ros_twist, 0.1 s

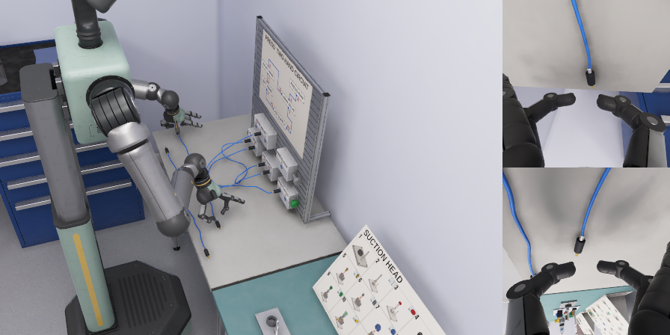R 383 -161 43, 26 -36 -90, 94 32 14, 27, tips 0 -23 129, 23 103 129, 0 21 131, -23 103 129. L 381 428 45, 19 40 -90, -97 21 -12, 26, tips 0 23 129, 23 -102 130, 0 -21 131, -23 -102 129. Base. Camera -18 -1386 1427, 29 69 -66, 93 -36 4

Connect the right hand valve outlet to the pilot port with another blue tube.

right_twist: {linear: {x: 0.007, y: -0.005, z: -0.003}, angular: {x: 0.00, y: 0.00, z: 0.00}}
right_gripper: {position: 0.027}
right_thumb: {thumb_x: 0.000, thumb_y: 0.000, thumb_z: 0.000}
right_index: {index_x: 0.000, index_y: 0.000, index_z: 0.000}
right_middle: {middle_x: 0.000, middle_y: 0.000, middle_z: 0.000}
right_ring: {ring_x: 0.000, ring_y: 0.000, ring_z: 0.000}
left_twist: {linear: {x: 0.006, y: -0.003, z: 0.000}, angular: {x: 0.00, y: 0.00, z: 0.00}}
left_gripper: {position: 0.026}
left_thumb: {thumb_x: 0.000, thumb_y: 0.000, thumb_z: 0.000}
left_index: {index_x: 0.000, index_y: 0.000, index_z: 0.000}
left_middle: {middle_x: 0.000, middle_y: 0.000, middle_z: 0.000}
left_ring: {ring_x: 0.000, ring_y: 0.000, ring_z: 0.000}
cmd_vel: {linear: {x: 0.000, y: 0.000}, angular: {z: 0.00}}
